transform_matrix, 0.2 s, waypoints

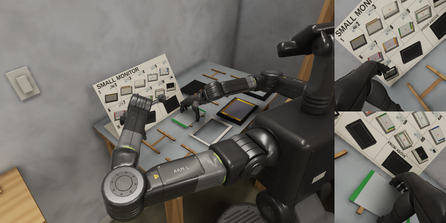R 504 126 18, 9 4 -100, 93 35 9, 87, tips 15 -5 124, 21 95 125, 4 99 125, -13 91 122, -26 89 109. L 438 420 103, 0 0 -100, -99 -17 0, 96, tips 15 12 123, 21 -106 124, 4 -106 125, -13 -107 122, -28 -104 102. Base. Camera -223 548 706, 73 -30 -62, -43 -90 -7
right matrix: -0.350 0.933 0.085 0.504 0.937 0.347 0.043 0.126 0.011 0.095 -0.995 0.018; gripper: 0.087; thumb: 0.015 -0.005 0.124; index: 0.021 0.095 0.125; middle: 0.004 0.099 0.125; ring: -0.013 0.091 0.122; little: -0.026 0.089 0.109
left matrix: 0.172 -0.985 0.004 0.438 -0.985 -0.172 -0.003 0.420 0.004 -0.003 -1.000 0.103; gripper: 0.096; thumb: 0.015 0.012 0.123; index: 0.021 -0.106 0.124; middle: 0.004 -0.106 0.125; ring: -0.013 -0.107 0.122; little: -0.028 -0.104 0.102
base: 0.000 0.000 0.000

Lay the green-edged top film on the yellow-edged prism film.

right matrix: -0.350 0.931 0.107 0.504 0.937 0.346 0.052 0.126 0.011 0.118 -0.993 0.019; gripper: 0.072; thumb: 0.015 0.001 0.125; index: 0.021 0.094 0.126; middle: 0.004 0.096 0.125; little: -0.027 0.092 0.108
left matrix: 0.172 -0.985 0.005 0.438 -0.985 -0.172 -0.003 0.419 0.003 -0.005 -1.000 0.103
